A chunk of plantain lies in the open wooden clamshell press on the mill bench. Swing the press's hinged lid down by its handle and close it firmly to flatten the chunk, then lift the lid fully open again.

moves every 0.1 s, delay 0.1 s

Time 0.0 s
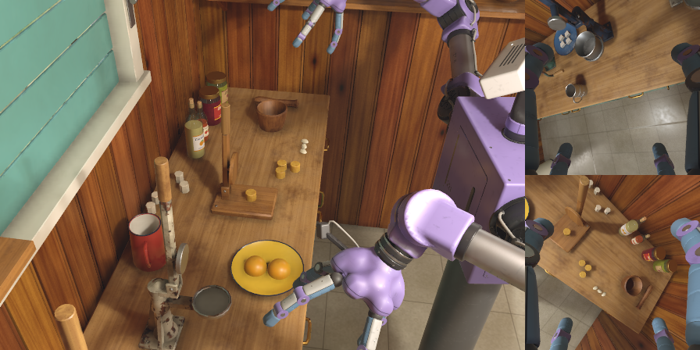C539 R529657626446584508518503598195t500390679i609500679m500609679r391500679 L524692384444581481473504596195t500610679i610500679m500390679r390500679

hold
Ri503500499r497500499
Ri513500494r487500494
Ri523500489r477500489
Ri526500486r474500486
Ri522500486r478500486
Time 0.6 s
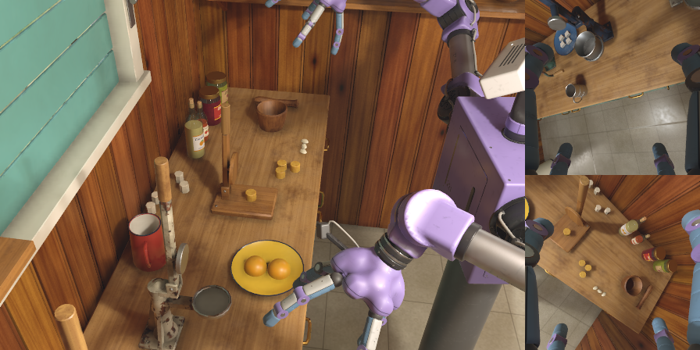C539 R529657626446584508518503598195t500390679i626500672m500609679r374500672 L524692384444581481473504596195t500610679i610500679m500390679r390500679

Ri515500488r485500488
hold
Ri505500496r495500496
Rt500501500m500499500
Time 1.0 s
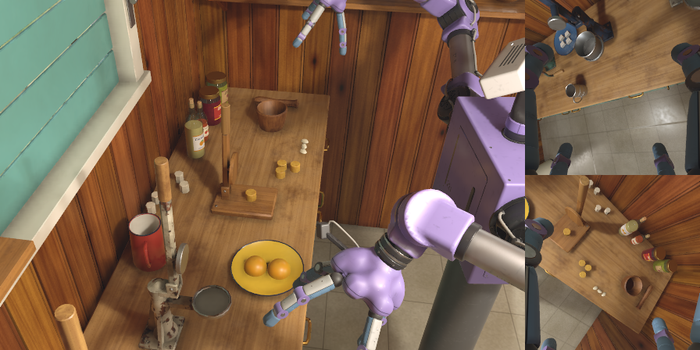C539 R529657626446584508518503598195t500390679i644500659m500609679r356500659 L524692384444581481473504596195t500610679i610500679m500390679r390500679

R498502499500499500500t500512500m500488500
R494504496499498500500
R486510491497495500500t500511500m500489500
R478517487496492501500t500506499m500490499
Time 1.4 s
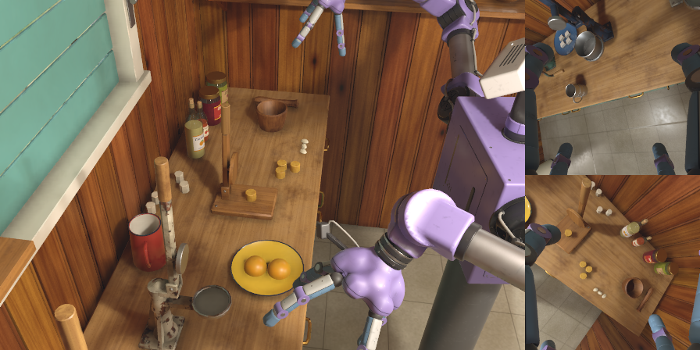C539 R527658624446584506516504599177t500402679i646500657m500598679r354500657 L524692384444581481473504596195t500610679i610500679m500390679r390500679

R471523483495490502500t500505500m500489500
R467527479493489502500t500505500m500489500
R465528477492489503500t500507500m500488500
R464529476492490505500t500508500m500489500
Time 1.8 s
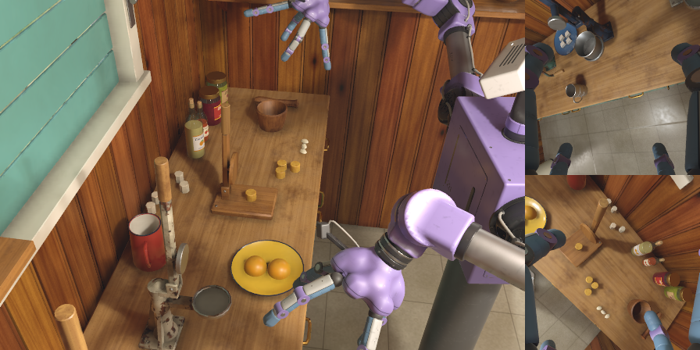C539 R515669616445583490501512599158t500408679i646500658m500586679r354500658 L524692384444581480473504596195t500610679i610500679m500390679r390500679

R463530477491491506500t500508500m500489500
R463529476490491506500t500508500m500488500
R463529476489493507500t500508500m500488500
R463529477489495508500t500508500m500488500
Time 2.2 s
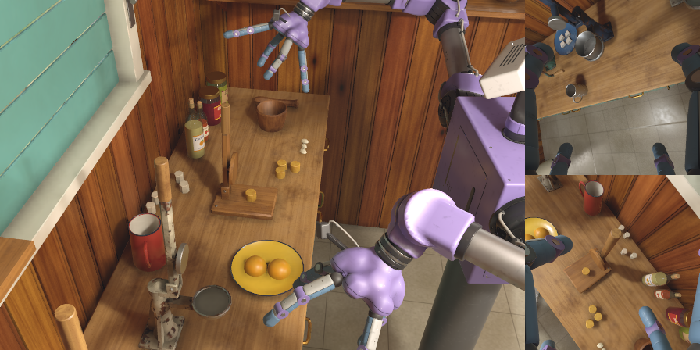C539 R499681604442576472486525596133t500419679i646500658m500572679r354500658 L524692384444581480473504596195t500610679i610500679m500390679r390500679

R465528478489497509500t500508500m500488500
R468526479489499509500t500508500m500488500
R473522481490501508500t500511500m500488500
R479518485492502507500t500512500m500488500
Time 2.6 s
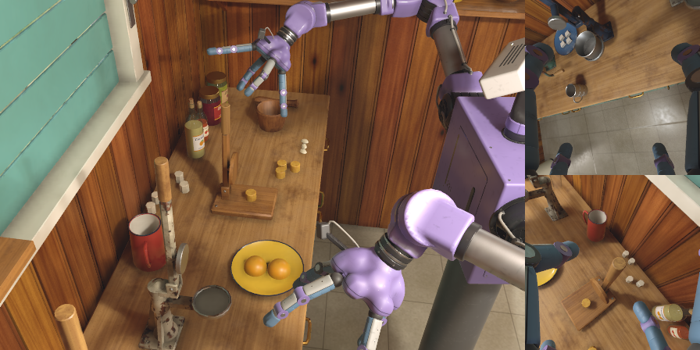C539 R485693594435564458480538590109t500429679i646500658m500558679r354500658 L524692384445581480473504596195t500610679i610500679m500390679r390500679

R485513490494502505500t500512500m500494500
R491508495496502503500t500512500m500495500
R496504498t500512500
R499502498500501501500t500503499m500493498
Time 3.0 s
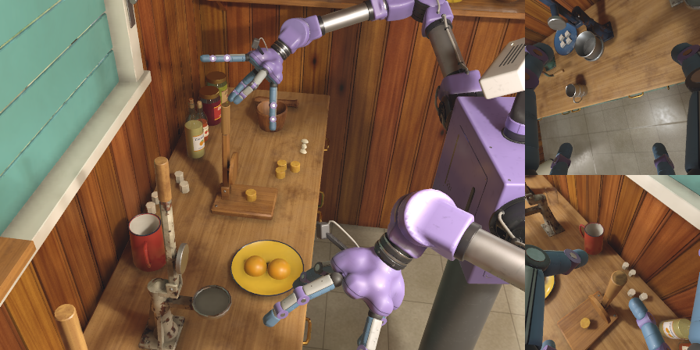C539 R479697591431557456480544588085t500444679i646500658m500549679r354500658 L524692384445581481473504596195t500610679i610500679m500390679r390500679

Rt500511497i497500503m500481494r503500503
Rt500504499i499500500m500495499r501500500
Rt500513497i497500503m500488496r503500503
R500501500t500502501i502500498m500507502r498500498
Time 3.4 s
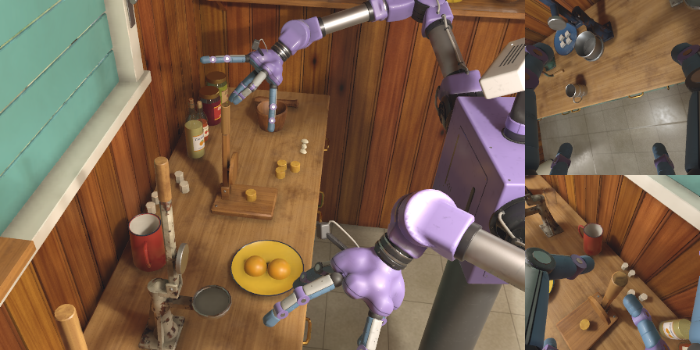C539 R479698590430556456480544588064t500454677i644500660m500537676r356500660 L524692384444581481473504596195t500610679i610500679m500390679r390500679

R499504500501500499500t500497502m500511503
R497509499502501498500
R495513499503502498500
R490516498504503497500
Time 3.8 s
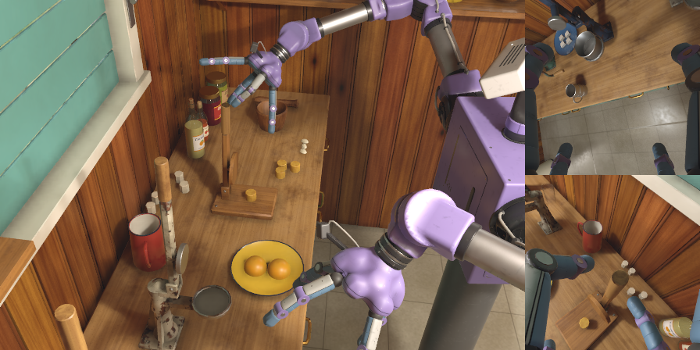C539 R478700590431558458482542589074t500453679i646500658m500546679r354500658 L524692384444581481473504596195t500610679i610500679m500390679r390500679

R485518498504504496500
R480518497504504496500
R477518498505503496500t500501500m500498500
R477516501505503497500t500510490m500488486
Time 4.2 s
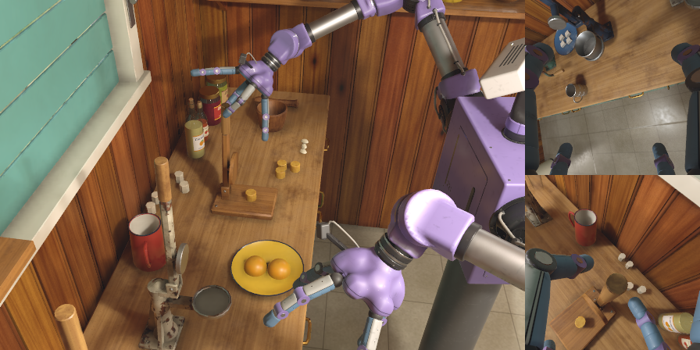C539 R471708590432564465489538592076t500452679i646500658m500548679r354500658 L524692384445581480473504596195t500610679i610500679m500390679r390500679

R479514502503502498500t500512486
R483511505502501499500t500512486m500488486
R486509506t500511492m500489494
R490507505t500508497m500489498
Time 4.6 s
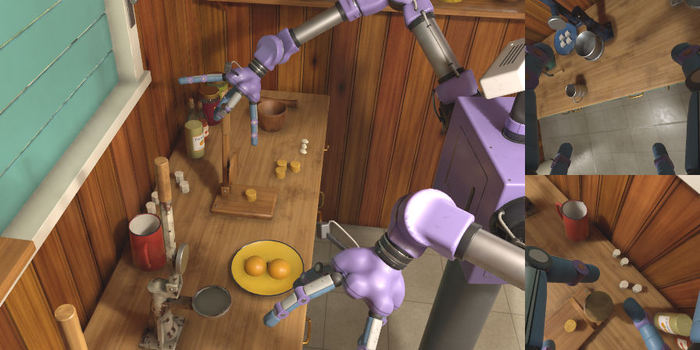C539 R463714591433568469492534594048t500466665i646500658m500534664r354500658 L524692384445581480473504596195t500610679i610500679m500390679r390500679

R494504503t500502500
R497502502t500496500m500495500
Rt500496500m500494500
Rt500500499m500494500
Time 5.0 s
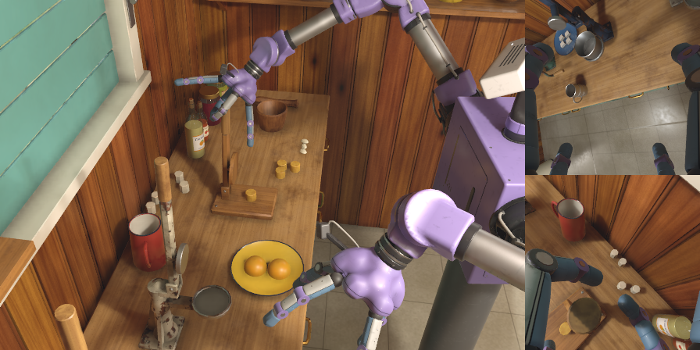C539 R460716592433568470492534594036t500469663i646500658m500524663r354500658 L524692384444581481473504596195t500610679i610500679m500390679r390500679

R500500500t500502500m500494500
Rt500503500m500494499
Rt500505500m500494499
Rt500505500m500494500
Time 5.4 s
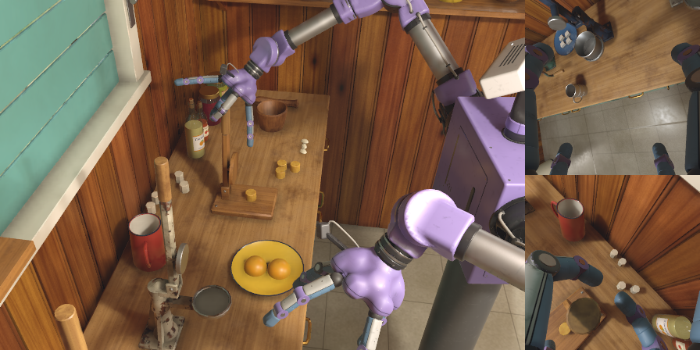C539 R460716592433568470492534594027t500470663i646500658m500517663r354500658 L524692384444581481473504596195t500610679i610500679m500390679r390500679

Rt500505500m500495500
Rt500505500m500495500
Rt500505500m500494500
Rt500505500m500495500
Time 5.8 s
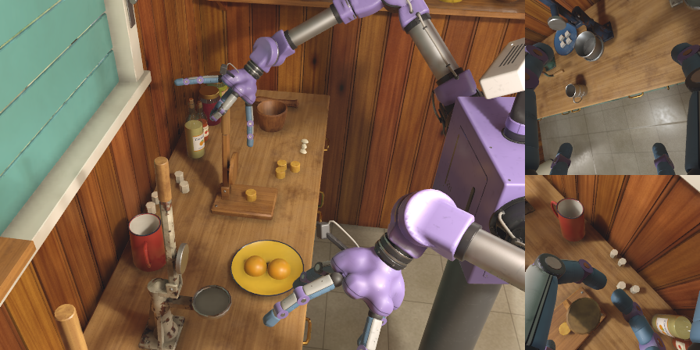C539 R460716592433568470492534594014t500477663i646500658m500511663r354500658 L524692384444581481473504596195t500610679i610500679m500390679r390500679

Rt500505500m500496500
Rt500505500
Rt500505500
Rt500505500
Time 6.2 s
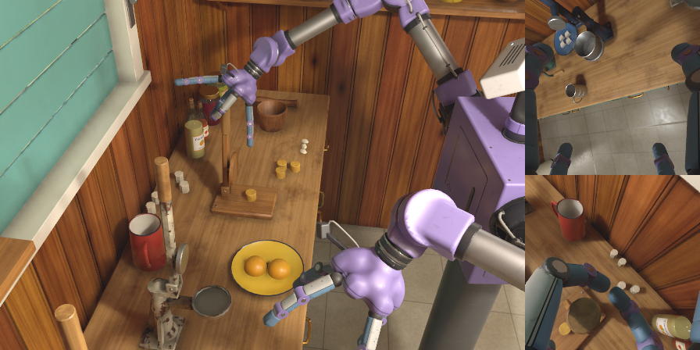C539 R460716592433568470492534594003t500483663i646500658m500506663r354500658 L524692384444581481473504596195t500610679i610500679m500390679r390500679

Rt500505500
R503500500501501499500t500505500
R508501501502502498500t500505500
R514500501503502497500t500505500
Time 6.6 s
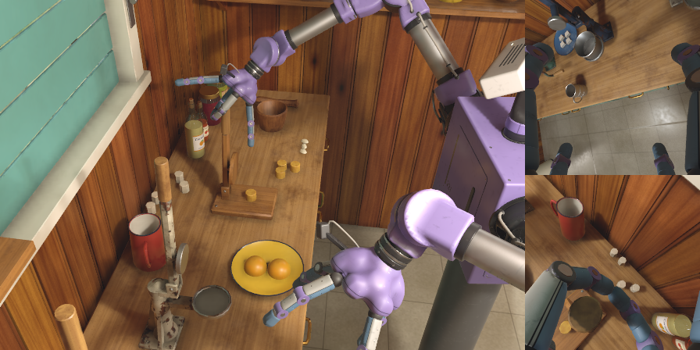C539 R461716592434569471493533594000t500489663i646500658m500506664r354500658 L524692384444581481473504596195t500610679i610500679m500390679r390500679

R519500499504502495500t500501499m500497498
R523500498505502495500t500502497i495500504m500495496r505500504
R529502496505502494500t500509491i493500506m500486489r507500506
R532503496505502494500t500516486i492500506m500478480r508500506
